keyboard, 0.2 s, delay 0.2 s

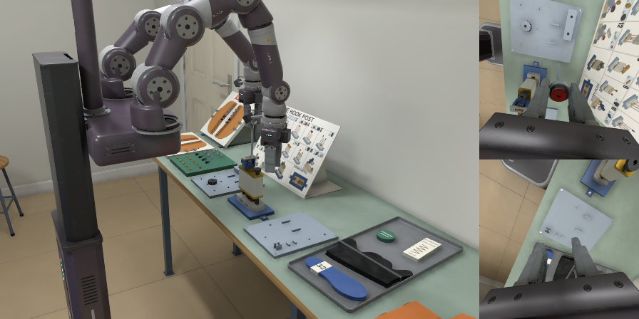R 100 488 1213, 0 100 0, 38 0 92, 42. L 51 468 1608, 0 100 0, 88 0 48, 33. Base. Camera 742, 0 36 93, 100 -1 0

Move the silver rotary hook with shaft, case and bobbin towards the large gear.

L> a9 f22 w26 x10
